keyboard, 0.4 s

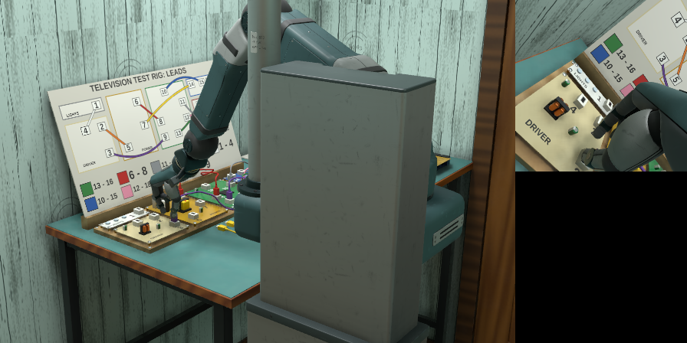R -214 633 1630, 4 98 17, -78 -8 62, 8, tips 15 30 124, 15 63 125, 6 44 78. Base. Camera 698, 0 31 95, 100 0 0

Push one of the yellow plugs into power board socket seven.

> a5 r52 s6 k3 q1 l3 middle 0 0 -3
